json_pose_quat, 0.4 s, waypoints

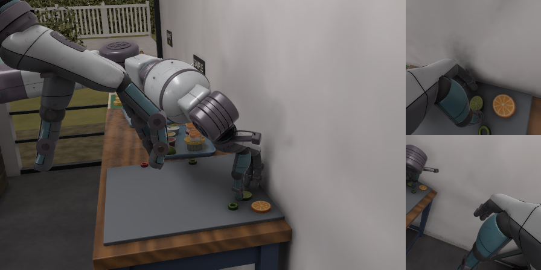R 582 -329 312, 1 0 -100, 100 0 1, 119, tips 21 -14 152, 30 130 154, 6 130 155. L 852 79 39, 1 1 -100, -57 -82 -1, 52, tips 21 -22 153, 34 -94 154, 9 -94 154. Camera 679 -805 496, 7 94 -33, 100 -9 -3
{"right": {"position": [0.582, -0.329, 0.312], "rotation": [0.004, 0.706, 0.708, 0.005], "gripper": 0.119, "thumb": [0.021, -0.014, 0.152], "index": [0.030, 0.130, 0.154], "middle": [0.006, 0.130, 0.155]}, "left": {"position": [0.852, 0.079, 0.039], "rotation": [0.006, -0.954, 0.301, -0.001], "gripper": 0.052, "thumb": [0.021, -0.022, 0.153], "index": [0.034, -0.094, 0.154], "middle": [0.009, -0.094, 0.154]}}

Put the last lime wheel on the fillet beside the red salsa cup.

{"right": {"rotation": [0.000, 0.707, 0.707, 0.000]}, "left": {"position": [0.852, 0.079, 0.031], "rotation": [0.007, -0.954, 0.301, -0.001], "thumb": [0.021, -0.022, 0.154]}}
